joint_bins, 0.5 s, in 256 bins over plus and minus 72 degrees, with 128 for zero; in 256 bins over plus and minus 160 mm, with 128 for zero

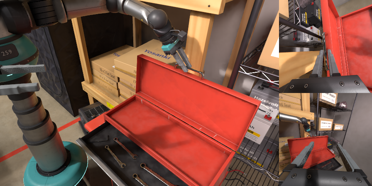R joints 15 14 -1 140 -114 71 -17, 383 -9 1144, 53 84 -7, 85 -53 2, 80. L joints 101 75 -106 87 -116 65 13, 486 514 999, 43 37 -83, -1 -91 -41, 14. Torso joints 258. Camera 828 -111 1376, -57 57 -59, 72 70 -1

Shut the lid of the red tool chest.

128 128 128 128 128 128 128 255 128 128 128 133 125 131 133 0 128
